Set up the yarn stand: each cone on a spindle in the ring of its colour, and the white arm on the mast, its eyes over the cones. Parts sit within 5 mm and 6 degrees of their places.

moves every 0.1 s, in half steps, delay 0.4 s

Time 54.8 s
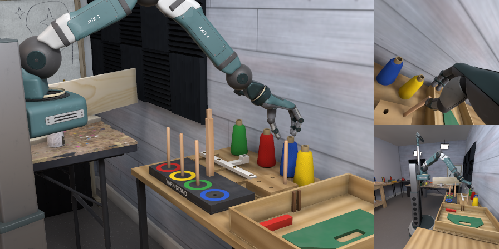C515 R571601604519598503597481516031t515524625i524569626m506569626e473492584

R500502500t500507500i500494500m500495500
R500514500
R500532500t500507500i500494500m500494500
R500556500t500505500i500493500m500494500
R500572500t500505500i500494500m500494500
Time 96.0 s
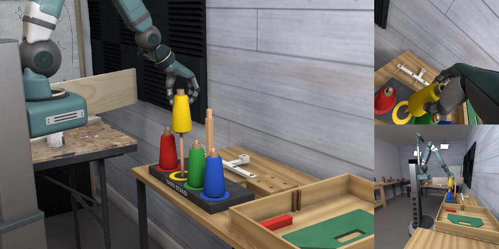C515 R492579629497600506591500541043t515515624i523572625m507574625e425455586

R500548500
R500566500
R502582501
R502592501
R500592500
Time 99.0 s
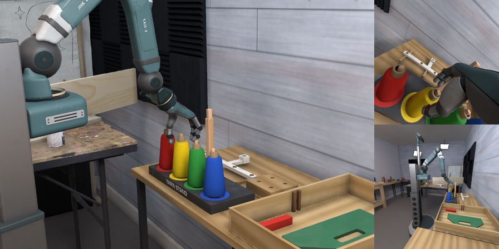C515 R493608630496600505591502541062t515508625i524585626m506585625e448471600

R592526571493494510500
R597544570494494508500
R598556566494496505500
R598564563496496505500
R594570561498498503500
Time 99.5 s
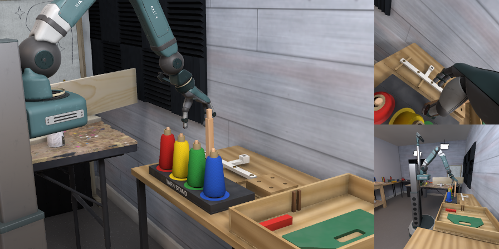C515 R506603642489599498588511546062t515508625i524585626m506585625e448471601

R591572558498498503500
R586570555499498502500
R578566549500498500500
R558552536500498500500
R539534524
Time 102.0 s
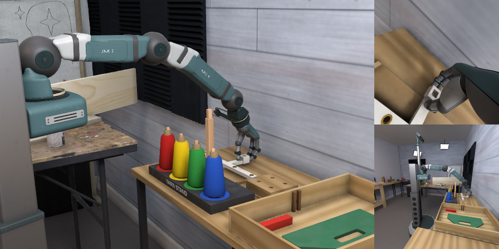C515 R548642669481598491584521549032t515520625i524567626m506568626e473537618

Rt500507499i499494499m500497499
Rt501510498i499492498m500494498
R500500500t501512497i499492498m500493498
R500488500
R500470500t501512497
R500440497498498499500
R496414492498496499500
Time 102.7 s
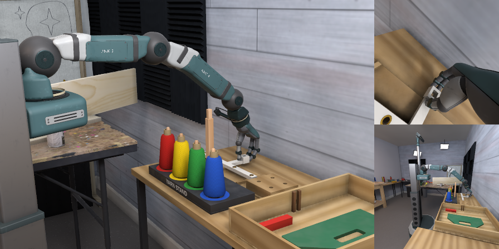C515 R548642669481598491584521549026t515524625i524564626m506565625e473536618

R492394487
R487384480497498500500
R484380475
R480380470
R475382464497500500500
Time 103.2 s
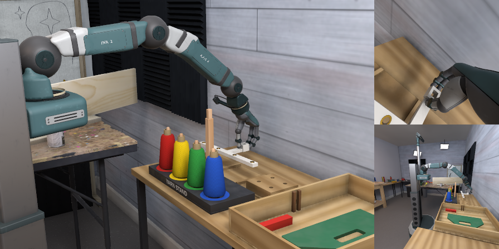C515 R547625668483598490584520551025t515524625i524564626m506564625e471519617

R470388457
R461394448
R453400442497500500500
R445412434496502502500
R439428424
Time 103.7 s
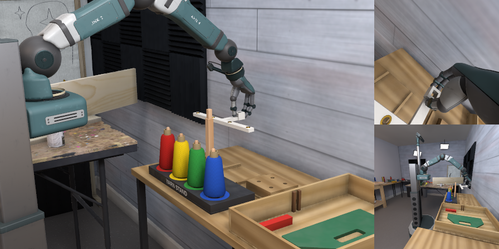C515 R542596660483598489584520551025t515524625i524564626m506564625e465495611

R434456421497502500500
R433482422497502500500
R441510436
R453532450498502503500
R474538468
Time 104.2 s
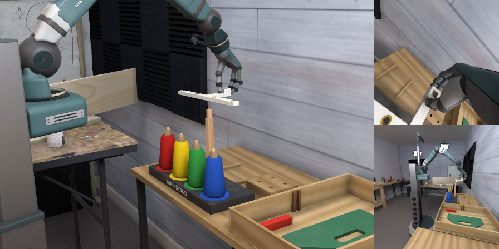C515 R526573641484598487584520550025t515524625i524564626m506564625e446468596

R492530487499500502500
R500518497
hold
hold
hold
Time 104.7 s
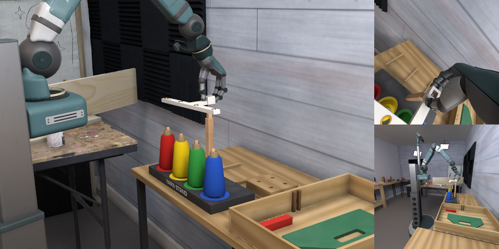C515 R515579630483598486585521548025t515524625i524564626m506564625e441463592

hold
R500502500500500500500
R500506500
R500508500
R500510500
R500510500
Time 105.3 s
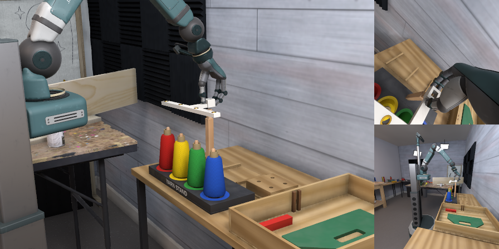C515 R515580630483598486585522548025t515524625i524564626m506564625e442464592

R500510500
R500512500
R500512500
R500512500
R500510500
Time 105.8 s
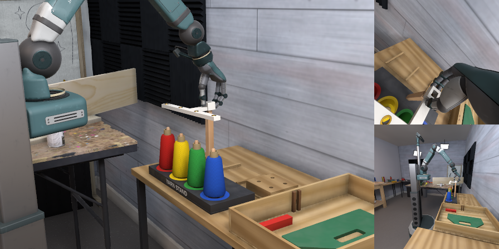C515 R515583630483598486585522548025t515524625i524564626m506564625e443465593

R500510500
R500510500
R500512500
R500512500
R500512500
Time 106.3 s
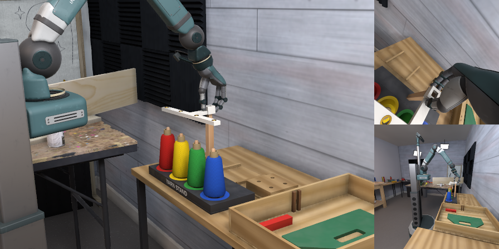C515 R515586630483598486585522548025t515524625i524564626m506564625e445466594

R501510498
hold
hold
R498500499
hold
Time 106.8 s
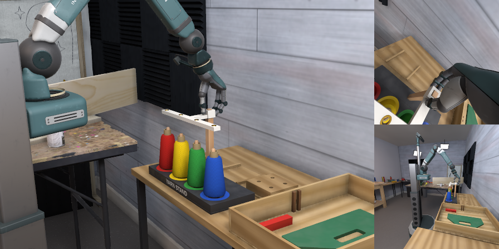C515 R515589630483598486585522548025t515524625i524564626m506564625e446467594

R500500500
Rt500509498i500495499m500496499
Rt500503500i500498500m500499500
Rt500499500i500501500m500501500
Rt500497500i499503500m500503500
Rt500495500i500506500m500505500
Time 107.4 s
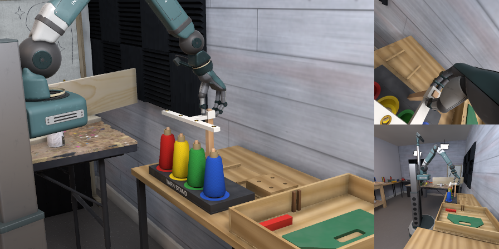C515 R515589630483598486585522548025t515524625i524564626m506564625e447468594

Rt500484499i500515499m500518499
Rt500480500i500522500m500523500
Rt500484500i500519500
Rt500493500
Rt500500499
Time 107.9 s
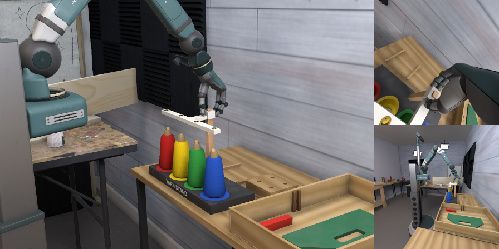C515 R515589630483598486585522548038t515517625i524570626m507571626e447468594

hold
hold
hold
hold
R500496500
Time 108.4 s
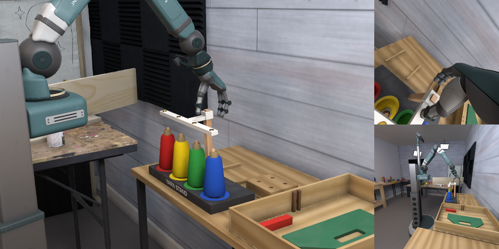C515 R515589630483598486585522548070t515504624i524589626m507590626e447468594

R500488500
R500474500
R497450498
R491428496
R482414491
R472414487
R472436487500500500500
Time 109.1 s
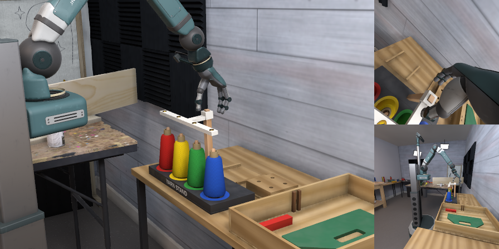C515 R515585630483598486585522548071t515504624i524589626m507590626e445466594

R478460489
R489482494
R497496498
hold
R500500500
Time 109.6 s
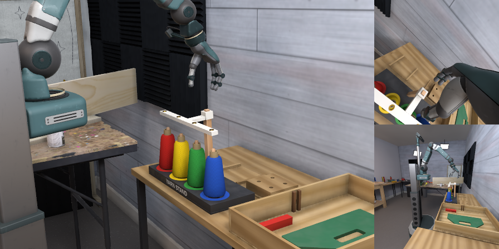C515 R510566627484598486585521548071t515504624i524589626m507590626e431458587

hold
hold
hold
hold
hold
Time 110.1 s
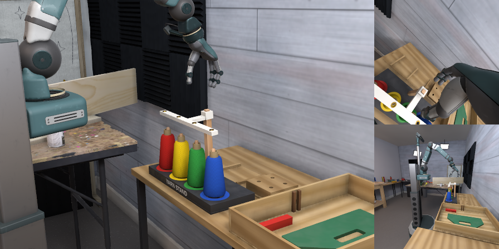C515 R509564626484598486585521548071t515504624i524589626m507590626e429456586

hold
hold
hold
hold
hold
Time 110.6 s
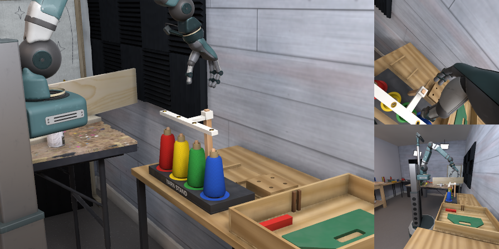C515 R509564626483598486585521548071t515504624i524589626m507590626e429456586

done
